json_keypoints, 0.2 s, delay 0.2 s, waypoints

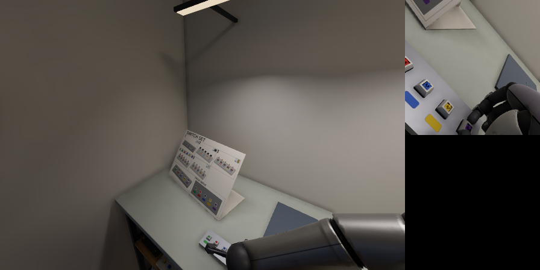R 441 -100 15, 4 5 -100, 83 -56 0, 5, tips 15 25 91, 15 48 92, 6 37 56, -8 35 50. Base. Camera 143 6 562, 93 7 -36, 7 -100 0
{"arm": {"points": [436.3, -106.3, 134.9, 430.4, -93.0, 15.2, 450.7, -106.8, 15.2], "thumb": [14.7, 25.2, 90.7], "index": [15.2, 48.3, 92.0], "middle": [5.6, 36.5, 56.1], "ring": [-8.4, 34.6, 50.3]}, "base": [0.0, 0.0, 0.000]}

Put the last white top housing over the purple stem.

{"arm": {"points": [435.9, -106.2, 139.7, 428.7, -91.7, 20.0, 451.5, -108.0, 19.9], "thumb": [14.7, 22.1, 90.8], "index": [15.3, 51.3, 92.1], "middle": [5.5, 36.5, 56.5], "ring": [-8.4, 33.7, 51.0]}, "base": [0.0, 0.2, 0.000]}
